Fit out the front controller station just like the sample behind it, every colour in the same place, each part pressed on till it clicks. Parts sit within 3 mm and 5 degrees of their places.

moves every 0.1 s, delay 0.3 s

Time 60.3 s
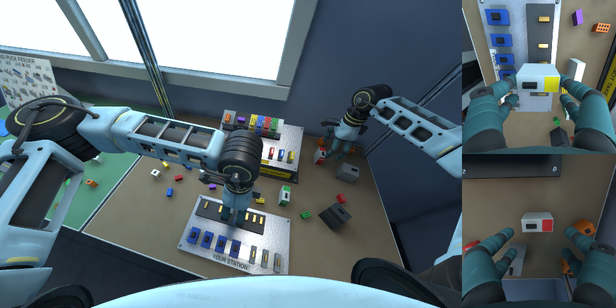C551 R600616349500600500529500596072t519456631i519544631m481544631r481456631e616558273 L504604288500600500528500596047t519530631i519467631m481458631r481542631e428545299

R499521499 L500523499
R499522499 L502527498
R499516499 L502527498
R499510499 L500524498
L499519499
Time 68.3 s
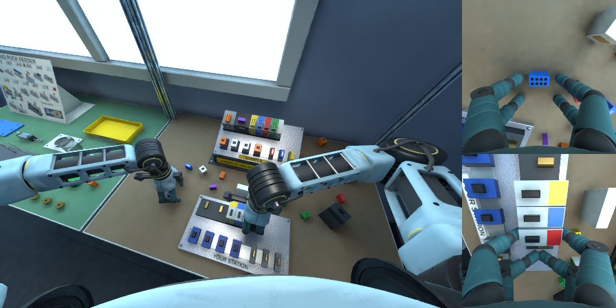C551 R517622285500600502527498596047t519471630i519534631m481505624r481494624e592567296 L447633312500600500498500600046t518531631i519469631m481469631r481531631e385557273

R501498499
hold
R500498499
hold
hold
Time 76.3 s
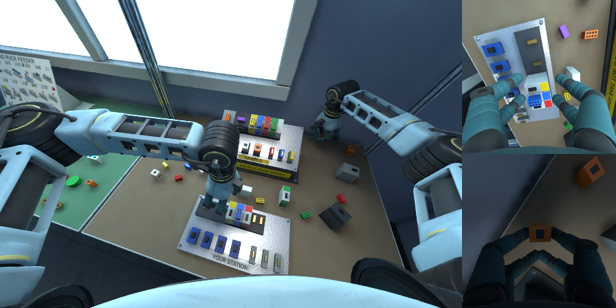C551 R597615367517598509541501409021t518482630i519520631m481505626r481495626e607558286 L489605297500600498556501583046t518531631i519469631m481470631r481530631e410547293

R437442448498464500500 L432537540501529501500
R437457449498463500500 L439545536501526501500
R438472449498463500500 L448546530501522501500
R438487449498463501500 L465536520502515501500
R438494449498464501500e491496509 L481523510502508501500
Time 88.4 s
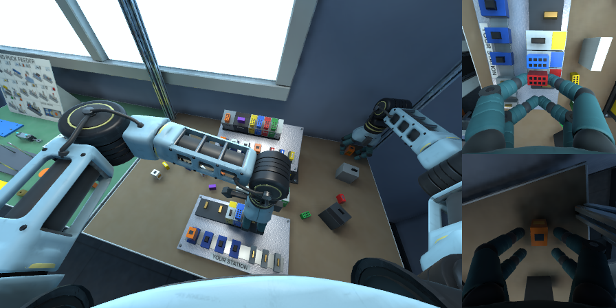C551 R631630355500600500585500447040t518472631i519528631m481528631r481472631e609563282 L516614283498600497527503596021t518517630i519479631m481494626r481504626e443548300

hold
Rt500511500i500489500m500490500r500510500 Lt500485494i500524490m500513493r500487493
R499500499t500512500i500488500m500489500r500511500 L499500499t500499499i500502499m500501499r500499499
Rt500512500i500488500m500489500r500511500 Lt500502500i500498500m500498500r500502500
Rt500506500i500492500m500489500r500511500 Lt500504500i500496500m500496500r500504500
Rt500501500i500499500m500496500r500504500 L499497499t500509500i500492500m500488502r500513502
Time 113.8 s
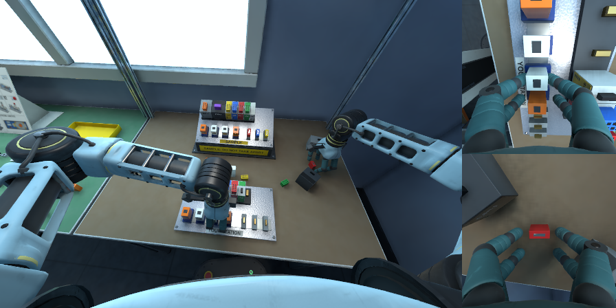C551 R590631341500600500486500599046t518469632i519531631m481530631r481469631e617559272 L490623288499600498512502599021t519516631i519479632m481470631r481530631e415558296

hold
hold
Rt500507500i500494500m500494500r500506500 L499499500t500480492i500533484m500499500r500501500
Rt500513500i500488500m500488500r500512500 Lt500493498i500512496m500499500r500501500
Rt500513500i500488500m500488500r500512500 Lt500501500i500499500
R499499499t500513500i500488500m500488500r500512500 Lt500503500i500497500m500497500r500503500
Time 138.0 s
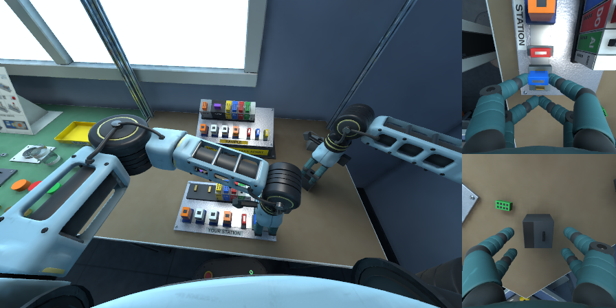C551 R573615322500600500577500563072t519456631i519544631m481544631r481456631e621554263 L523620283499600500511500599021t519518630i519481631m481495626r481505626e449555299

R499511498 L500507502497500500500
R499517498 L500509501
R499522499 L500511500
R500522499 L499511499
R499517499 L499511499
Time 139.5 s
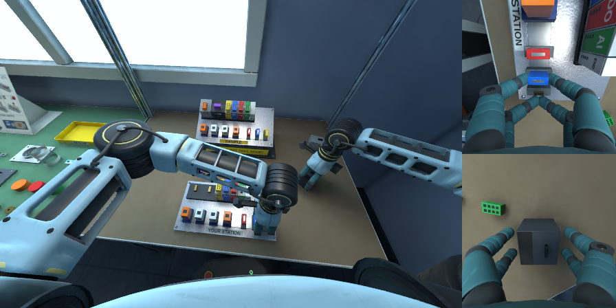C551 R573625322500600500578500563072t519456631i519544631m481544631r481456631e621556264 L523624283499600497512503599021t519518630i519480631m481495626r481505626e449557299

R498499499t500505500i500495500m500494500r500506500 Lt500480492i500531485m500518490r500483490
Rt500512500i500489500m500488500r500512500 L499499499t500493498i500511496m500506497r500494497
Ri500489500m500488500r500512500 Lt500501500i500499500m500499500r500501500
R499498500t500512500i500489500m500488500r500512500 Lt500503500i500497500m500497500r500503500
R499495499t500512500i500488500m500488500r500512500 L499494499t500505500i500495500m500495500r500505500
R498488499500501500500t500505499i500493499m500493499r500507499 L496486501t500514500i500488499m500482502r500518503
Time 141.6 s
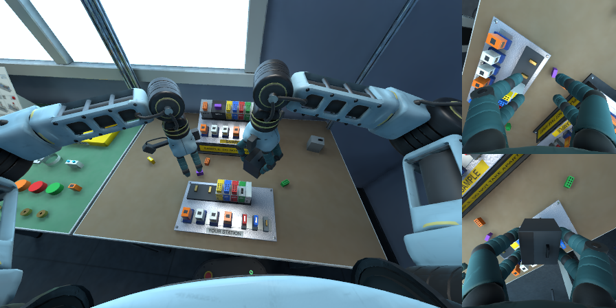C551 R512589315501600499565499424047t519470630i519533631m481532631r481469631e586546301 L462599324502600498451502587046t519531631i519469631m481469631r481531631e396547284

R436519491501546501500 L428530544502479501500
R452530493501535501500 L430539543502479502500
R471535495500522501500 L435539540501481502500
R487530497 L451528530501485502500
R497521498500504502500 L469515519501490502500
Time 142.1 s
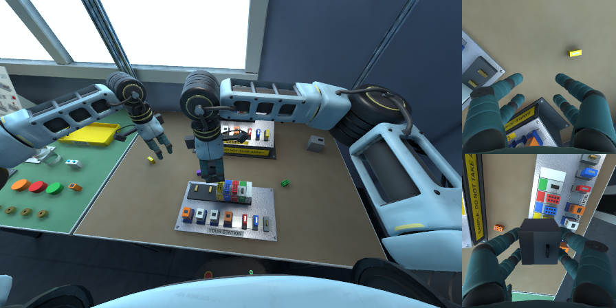C551 R483595312501600500498500400047t519470630i519533631m481532631r481469631e559546307 L431607344502600499427502568046t519531631i519469631m481469631r481531631e391551279

L485505509
R501504498
hold
L500500499
hold
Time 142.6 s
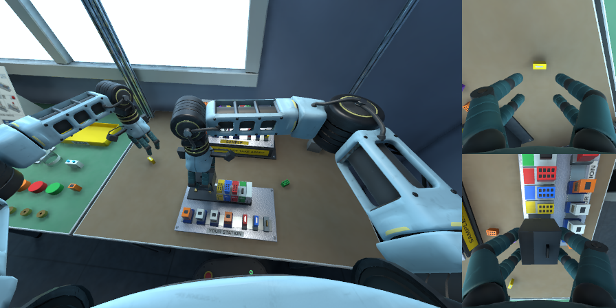C551 R479604311500600499489499401047t519470630i519533631m481532631r481469631e556550307 L417615353501600499418501557046t519531631i519469631m481469631r481531631e392554280

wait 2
R502499499t500525492 L502499499
R503499499 L503498499
hold
R503499499
hold
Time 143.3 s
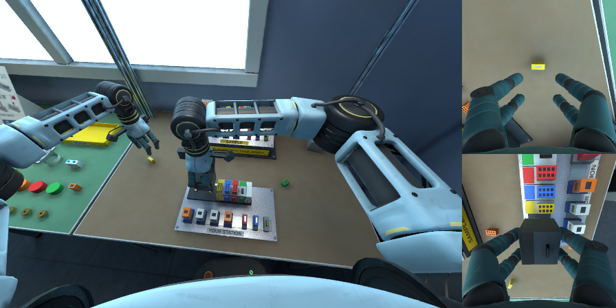C551 R480604311500600499489499401047t519470630i519533631m481532631r481469631e556550307 L417615353500600500418500557046t519531631i519469631m481469631r481531631e392554280

hold
hold
R501499499500499501500
R501500498500499502500
R501506498
R501514498
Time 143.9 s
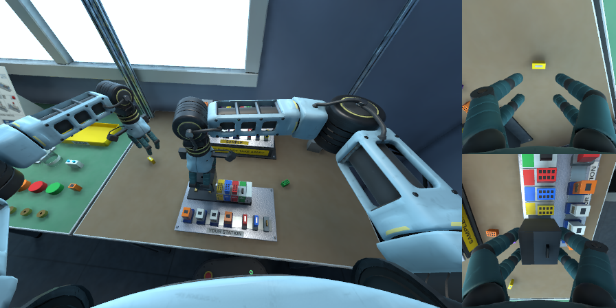C551 R480604311500600499489499401047t519470630i519533631m481532631r481469631e557550307 L418615353500600500418500557046t519531631i519469631m481469631r481531631e392554280

R503522498
R504527499
R504527499
R503524499
R501518499
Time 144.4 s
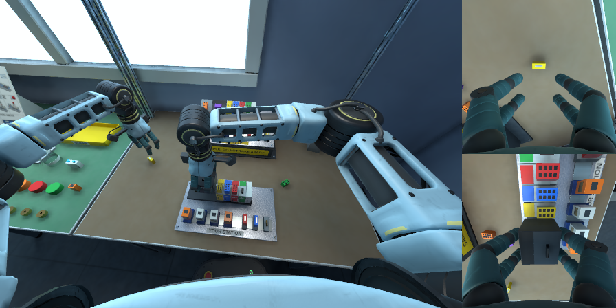C551 R480611311498600499490499401047t519470630i519533631m481532631r481469631e558554307 L418615353500600500418500557046t519531631i519469631m481469631r481531631e392554280

R501513499
R501511499
R501511499
R501510499
R501511499
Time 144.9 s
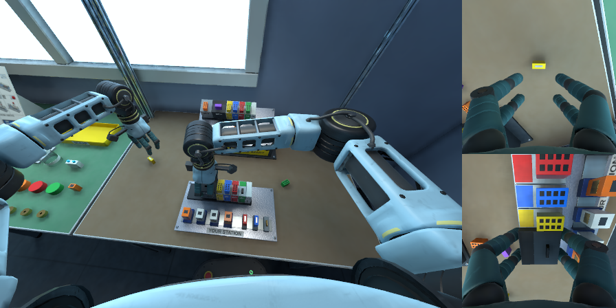C551 R481619311498600499490499401047t519470630i519533631m481532631r481469631e558558307 L418615353500600500418500557046t519531631i519469631m481469631r481531631e392554280

hold
hold
R501502499
R501498499
R501497499
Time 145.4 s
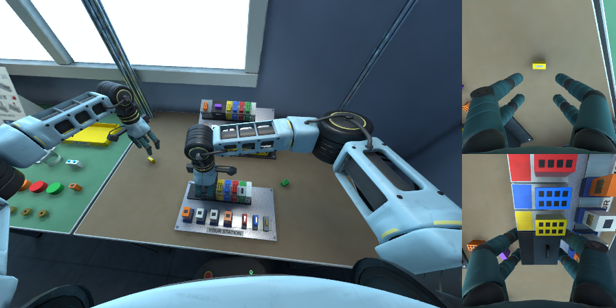C551 R480621311498600500490499401047t519469630i519532631m481532631r481469631e558559307 L417615353500600500418500557046t519531631i519469631m481469631r481531631e392554281

hold
hold
R501499499t500520494i500468489m500468489r500531489 L501501497
Rt500507499i500489498m500489498r500511498 L501506497
Rt500499500i500501500m500501500r500499500 L500517497
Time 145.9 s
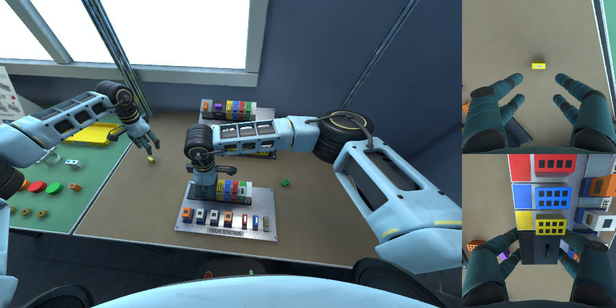C551 R481620310498600499490499401047t519469630i519533631m481532631r481469631e558558307 L418615353500600500418500557046t519531631i519469631m481469631r481531631e392554280

R501498499t500497500i500503500m500503500r500497500 L500527498
R501494499t500495500i500505500m500505500r500495500 L501535499
R501487500500500501500t500490501i500509500m500509500r500490500 L501535499
R500472501500499503500 L501527499
R497462505501497505500i500505500m500505500r500494500 L501517499
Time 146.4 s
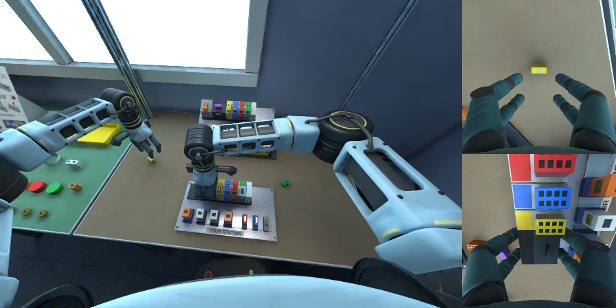C551 R481620311498600499490499401054t519466630i519536631m481535631r481465631e558558307 L417623352500600499417500556046t519531631i519469631m481469631r481531631e393557281

R486463518501491508500t500499500i500501500r500498500 L501507499501500500500
R474475533501484509500 L501502498
R465497545500478510500
R462516549500477509500
R471523539500482507500
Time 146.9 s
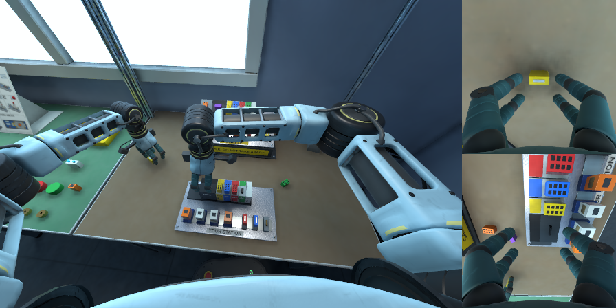C551 R476607316490600500499499400068t519458631i519543631m481542631r481458631e557553308 L417631352500600500417500556046t519531631i519469631m481469631r481531631e393560281

R482520524501489505500
R493511510
R498505503
hold
hold
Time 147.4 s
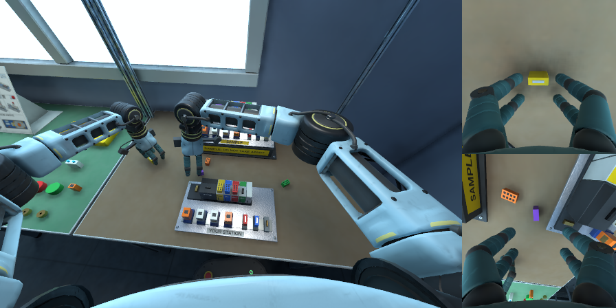C551 R465614331482598495523499403068t519458631i519542631m481542631r481458631e547558306 L418631352500600500417500556046t519531631i519469631m481469631r481531631e394560280

hold
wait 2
R501500499500499500500t500512500i500489500m500489500r500512500
R502502499
R502511499t500512500i500489500m500488500r500512500
R502522499t500511500i500488500m500488500r500512500
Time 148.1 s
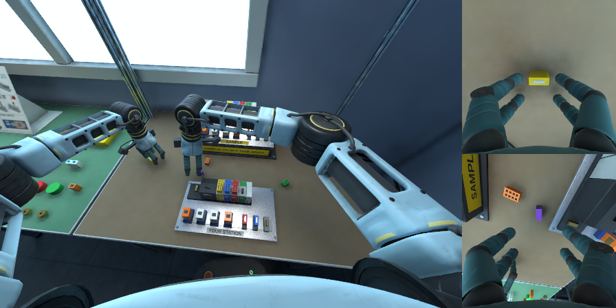C551 R464614332481598496523500403065t519460631i519541631m481541631r481459631e546558306 L417631352500600500417500556046t519531631i519469631m481469631r481531631e393560281

R501534499t500505500i500495500m500495500r500505500
R501539499t500505500i500494500m500494500r500506500
R501534499t500503499i500495499m500496499r500504499
R501522498t500510497i500485496m500486496r500514496
R501510499t500504499i500494499m500494499r500506499
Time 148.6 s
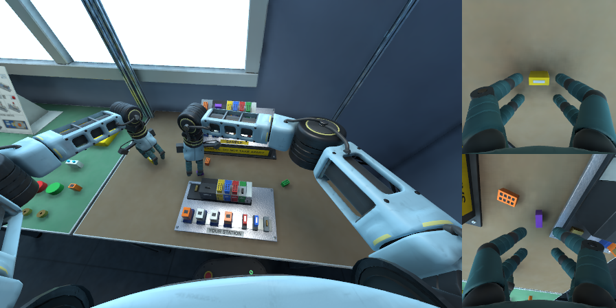C551 R465625332482598495524500403036t519475631i519527632m481527632r481474631e545563305 L417631352500600500417500556046t519531631i519469631m481469631r481531631e393560281

Rt500499500i500500501m500500501r500499500
R501501499t500495502i500505502m500504502r500495502
Ri500504501m500504501
hold
Rt500505500i500494500m500495500r500505500
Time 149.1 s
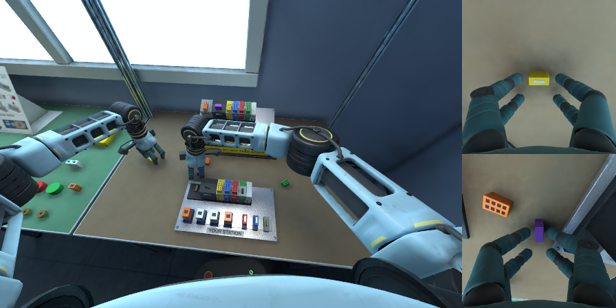C551 R464631332482598496524500403026t519478630i519521631m481521631r481479630e545566304 L417631352500600500417500556046t519531631i519469631m481469631r481531631e393560281

R502498499i500495500m500495500
Rt500506500i500495500m500495500
Rt500505500i500494500m500495500r500505500
Rt500505500m500495500r500505500
R501499498t500506500i500495500m500495500r500505500
Rt500505500i500494500m500495500r500505500
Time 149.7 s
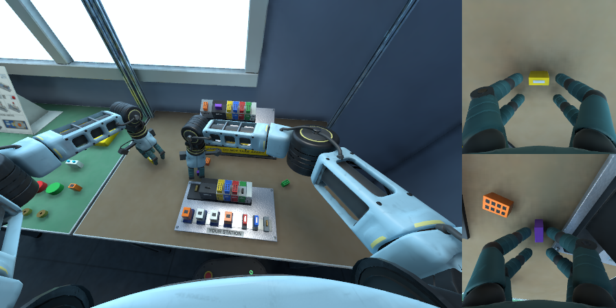C551 R465630332482598496524500403019t519482631i519518631m481518631r481482631e545566304 L417631352500600500417500556046t519531631i519469631m481469631r481531631e393560281

Rt500505500i500494500m500495500r500505500
Rt500500499i500499500m500495500r500505500
Rt500500499i500500499m500495500r500505500
R501499500m500495500r500505500
R501495499m500495500r500505500
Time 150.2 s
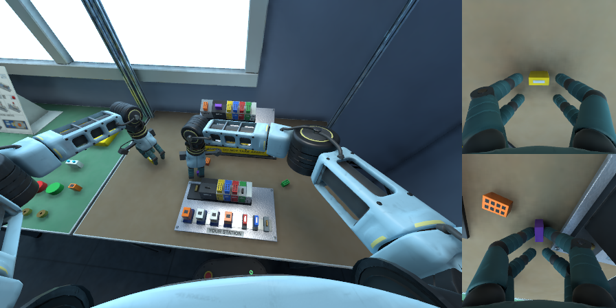C551 R465630331482598496524500403009t519488632i519513632m481511631r481489631e545566304 L417631352500600500417500556046t519531631i519469631m481469631r481531631e393560281

R501487499t500510496i500483493m500487493r500513493
R501471498t500519491i500470484m500475484r500525484
R503455497500501500500t500525485i500462474m500466473r500533473
R508445486500506500500t500524486i500463475m500467475r500532475 L501499499
R515444472500511500500t500524486
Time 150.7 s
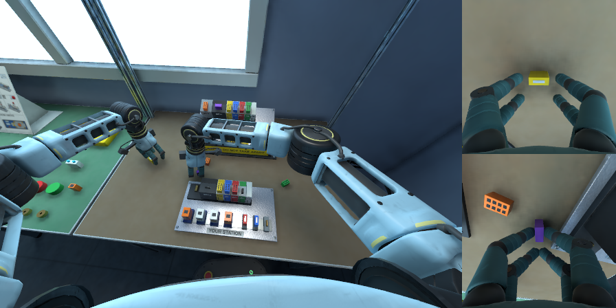C551 R465628331482598496524500403007t519488631i519512631m481506631r481494631e546564305 L417631352500600500417500556046t519531631i519469631m481469631r481531631e394560281

R524456455500519500500
R530472445499524500500t500523487
R528486448499522500500
R521495461499516499500
R512503478499509499500
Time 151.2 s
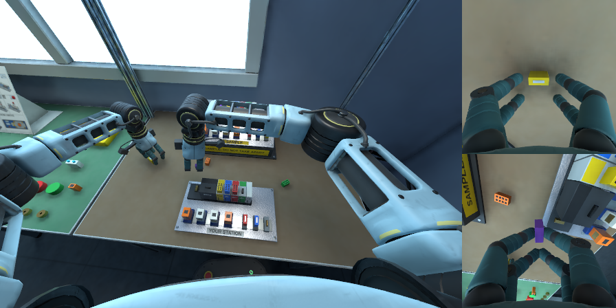C551 R470607321481598500508501400005t519490630i519511631m481505630r481496630e558555307 L418631352500600500417500556046t519531631i519469631m481469631r481531631e394560281

R505507490
R502507496
hold
R501501498499500500500
hold
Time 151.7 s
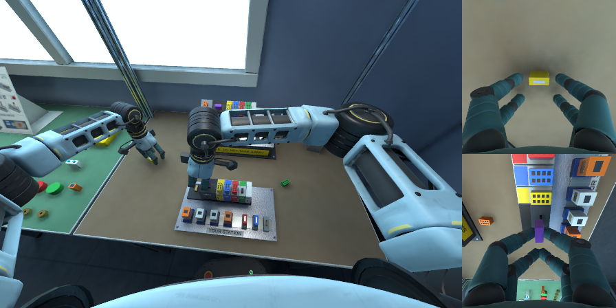C551 R476606309481598503489501401005t519490630i519511631m481505630r481496630e563554307 L417631352500600500417500556046t519531631i519469631m481469631r481531631e394560281

R501499499
hold
R502502500498500501500
R502505500496499502500
R502508500
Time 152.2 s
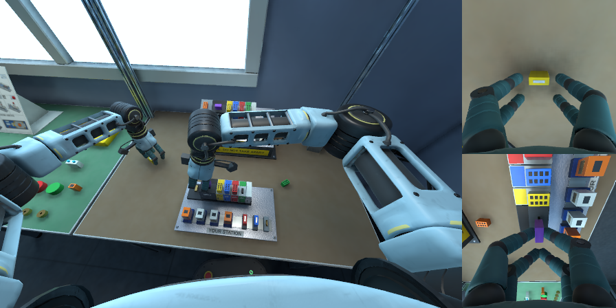C551 R476607308481598502489500401005t519490630i519511631m481505630r481496630e563555307 L417631352500600500417500556046t519531631i519469631m481469631r481531631e393560281

R501509499
R501510499
R501511499
R501510499
R501510499
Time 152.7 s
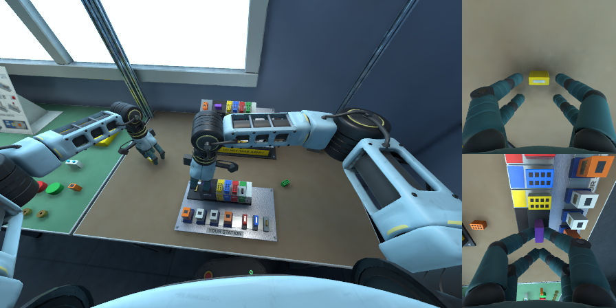C551 R476610309479598498490496401005t519490630i519511631m481505630r481496630e564557307 L417631352500600500417500556046t519531631i519469631m481469631r481531631e393560281

R501508500
hold
R502501499
R502497499
hold
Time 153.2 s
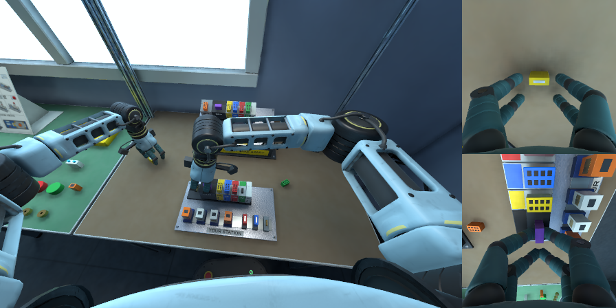C551 R476612309480598498490496401005t519490629i519511631m481505630r481496630e564558307 L417631353500600500417500556046t519531631i519469631m481469631r481531631e394560281

R502497499
hold
R501498499500500500500
hold
hold
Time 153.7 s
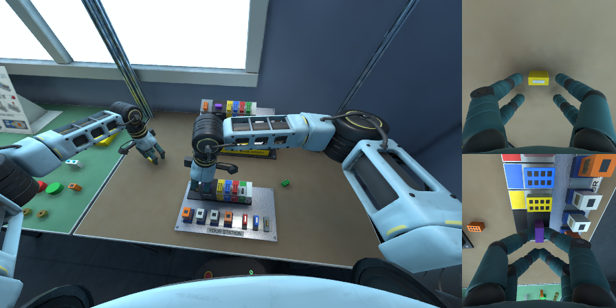C551 R476612308480598498490496401005t519490630i519511631m481505630r481496630e564558307 L418631352500600500417500556046t519531631i519469631m481469631r481531631e394560281

Rt500518491i500470482m500474482r500525483 Lt500495500i500506500m500506500r500494500
Rt500506497i500489495m500491495r500509495 L502498499t500489500i500512500m500512500r500488500
R501499499t500499500i500501500m500501500r500499500 Lt500488500i500512500m500512500
Rt500497500i500503500m500503500r500497500 Lt500489500i500512500m500512500r500488500
R502495499t500495500i500505500m500505500r500495500 Lt500489500i500511500m500511500r500489500
R503490500t500482500i500517499m500519500r500481500 Lt500492497i500514495m500513495r500488496
R509478503500498500500t500471501i500528500m500531501r500469501 L501495499t500484492i500528486m500524488r500477488
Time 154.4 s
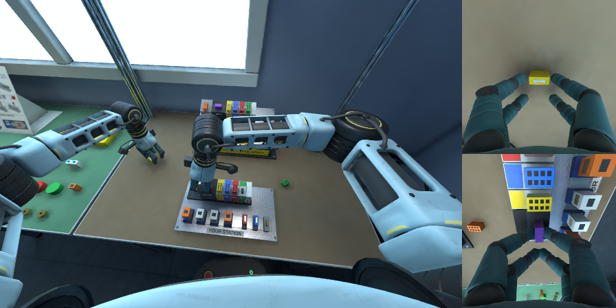C551 R476611309480598498490496401009t519488630i519513631m481507631r481494630e564558307 L418631352500600500417500556026t519521631i519479631m481479631r481521631e394560281

R518468508500495500500t500473501i500527500m500532501r500468501 L502489498t500477487i500539476m500530480r500470480e500493502
R533466516500489500500t500484500m500523500r500477500e529482497 L509472494500502500500i500537477m500523484r500477484
R547471522500485499500e538486494 L520456488500505500500t500474488i500539477m500523485r500477485
R558481527500482499500t500498500 L537443478500509500500
R563491530500480498500r500497500 L552439469500513500500i500539476
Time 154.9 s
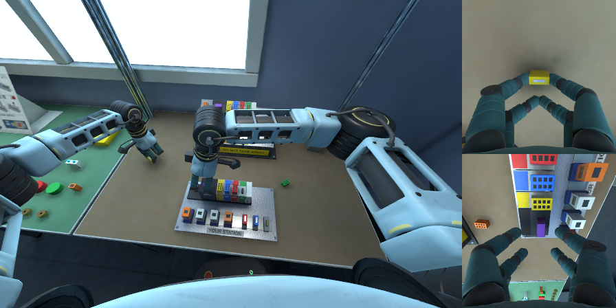C551 R480603310480598497494496400063t519459631i519539632m481536632r481465632e569553306 L418629352500600500418500557021t519519630i519481631m481495626r481505626e393558281

R564497531501479497500 L562444462500516500500
R565500531501479496500 L567454459499518500500
R564500531502480496500 L568471458499519500500
R564500531502480496500 L569485458498519500500e518492517
R564500531503480496500 L569495458499519499500e521495519
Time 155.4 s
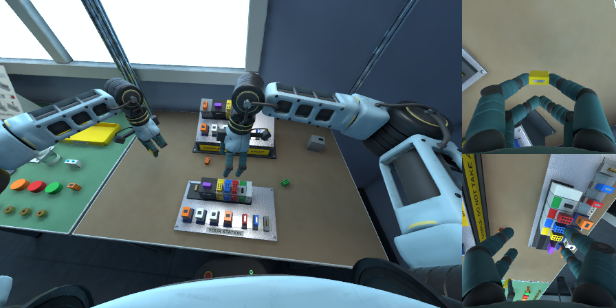C551 R504596323483598493522497402072t519456631i519544631m481544631r481456631e587551301 L436605341500600501428499569021t519518630i519481631m481496626r481506626e390549279

R564500531503480496500 L569498458499518499500
R565500531503480495500 L569499458499518499500
R565500531504480495500 L568500458499519499500
R564500531504479496500 L568500458499519499500
R564500531504479496500 L568500457499519499500
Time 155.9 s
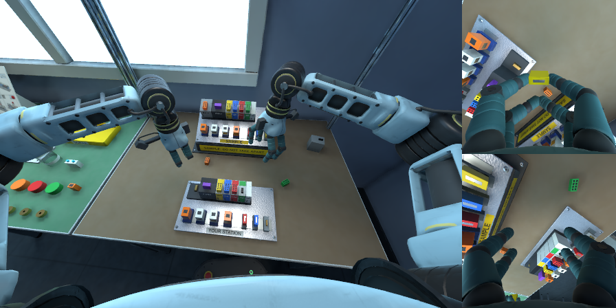C551 R529597335489599492547498412072t519456631i519544631m481544631r481456631e597551295 L462600325500600501448499585021t519518630i519481631m481496626r481506626e397547285

R564500530504479496500 L569499457499518499500
R564501530504480497500e509497492 L569500457499518499500
R564504530504480497500e506497494 L569502457500519499500
R564509531504480498500e503499497 L568507457500519499500
R563521531504480498500 L567519458500519499500
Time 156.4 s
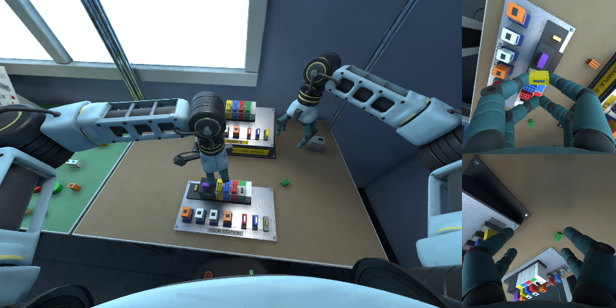C551 R560597350497600495574499432072t519456631i519544631m481544631r481456631e605550289 L495600305499600500475500597021t519518630i519481631m481496626r481506626e422546298

R561532529503480498500 L565531459500518499500
R553538525503483498500 L556541465500515498500
R543538520502486499500 L544543472500511498500
R527529512502491499500 L526534482500507498500
R513518506 L512522490
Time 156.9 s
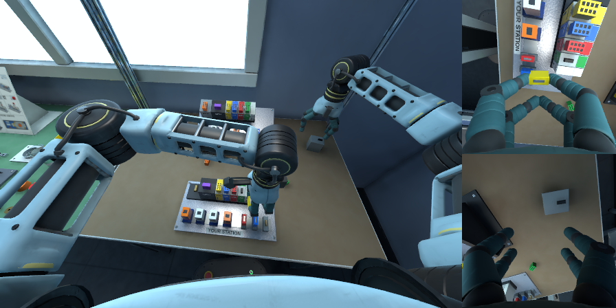C551 R587605363499600498590500457072t519456631i519544631m481544631r481456631e604553289 L523608288498600500503500600021t519518630i519481631m481496626r481506626e451550299

R504508501 L503510496
hold
hold
hold
hold
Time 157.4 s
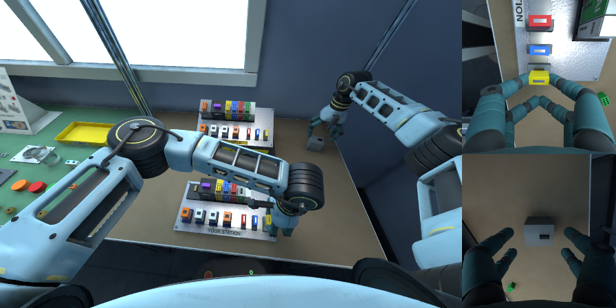C551 R596615368499600500594500467072t519456631i519544631m481544631r481456631e601556291 L532619282500600500511500599021t519518630i519481631m481496626r481506626e458555297

hold
hold
R498499499 L498500499
R497499499 L497500499
hold
R497499498
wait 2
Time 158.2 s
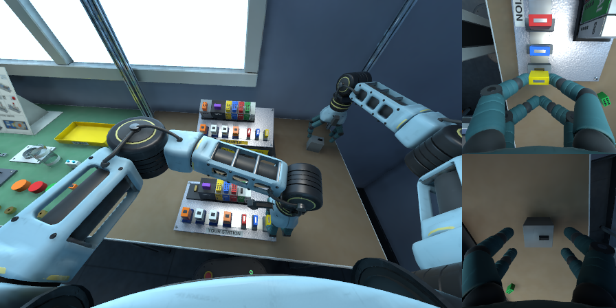C551 R596615368500600500594500467072t519456631i519544631m481544631r481456631e601556291 L532619282500600500511500599021t519518630i519481631m481496626r481506626e457555298

hold
R500500498 L499502499498501500500
R500503497 L499505500496501500500
R500510497 L499508500496501500500
R499517498 L499510500
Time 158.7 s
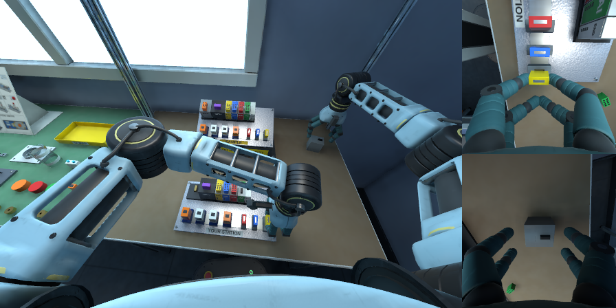C551 R596615367500600500594500467072t519456631i519544631m481544631r481456631e602556291 L532620282500600500511500599021t519518630i519481631m481496626r481506626e457555298

R499522499 L499511499
R499522499 L499511499t500475489i500540475
R499517498 L499511499
R500510499 L499511499
L499509499
